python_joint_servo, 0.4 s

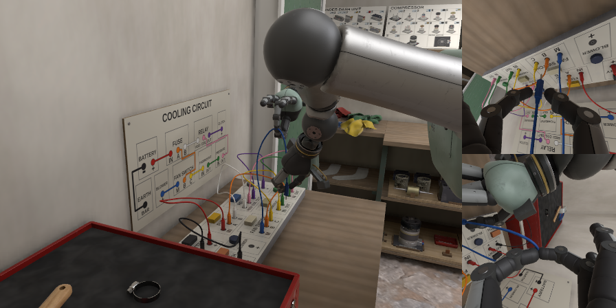R joints 99 67 -97 123 -24 26 82, 489 -63 331, 12 90 -41, 6 41 91, 0, tips 0 -9 129, 23 78 145, 0 6 131, -23 78 145. L joints 108 23 -109 127 -48 -19 56, 454 -60 180, 33 -45 -83, 71 70 -10, 15, tips 0 17 145, 23 -102 129, 0 -16 146, -23 -102 130. Torso joints 725. Base. Camera 337 843 544, 27 -92 -29, -96 -29 1
right.servo_j([1.733, 1.173, -1.694, 2.146, -0.427, 0.457, 1.435])
right.gripper.move(0.000)
right.move_thumb(0.000, -0.009, 0.129)
right.move_index(0.023, 0.078, 0.145)
right.move_middle(0.000, 0.006, 0.131)
right.move_ring(-0.023, 0.078, 0.145)
left.servo_j([1.889, 0.403, -1.896, 2.218, -0.845, -0.323, 0.985])
left.gripper.move(0.015)
left.move_thumb(0.000, 0.017, 0.145)
left.move_index(0.023, -0.102, 0.129)
left.move_middle(0.000, -0.016, 0.146)
left.move_ring(-0.023, -0.102, 0.130)
torso.move(0.725)
base.move(0.000, 0.000, 0.000)

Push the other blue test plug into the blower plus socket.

right.servo_j([1.722, 1.151, -1.699, 2.130, -0.419, 0.448, 1.429])
right.move_thumb(0.000, -0.002, 0.124)
right.move_index(0.023, 0.077, 0.145)
right.move_middle(0.000, -0.006, 0.123)
right.move_ring(-0.023, 0.078, 0.144)
left.servo_j([1.880, 0.420, -1.914, 2.209, -0.823, -0.322, 0.947])
left.gripper.move(0.000)
left.move_thumb(0.000, 0.009, 0.145)
left.move_middle(0.000, -0.010, 0.146)
